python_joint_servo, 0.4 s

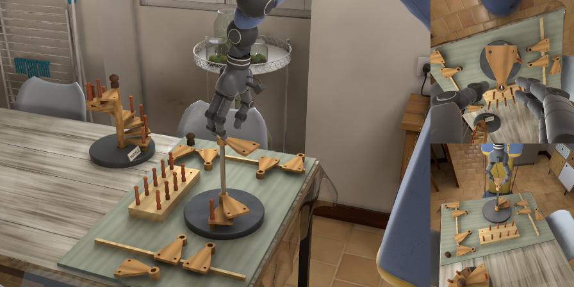R joints 121 25 -109 119 -71 13 97, 669 -24 1060, 15 3 -99, 7 100 4, 52, tips 0 -38 176, 15 36 178, -15 36 178. Torso joints 652. Base. Camera -166 1087 1735, 55 -69 -46, -79 -61 -3
arm.servo_j([2.116, 0.440, -1.898, 2.082, -1.235, 0.226, 1.702])
arm.gripper.move(0.052)
arm.move_thumb(0.000, -0.038, 0.176)
arm.move_index(0.015, 0.036, 0.178)
arm.move_middle(-0.015, 0.036, 0.178)
torso.move(0.652)
base.move(0.000, 0.000, 0.000)

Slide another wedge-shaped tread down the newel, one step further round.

arm.servo_j([2.106, 0.435, -1.910, 2.168, -1.221, 0.058, 1.808])
arm.move_index(0.015, 0.037, 0.178)
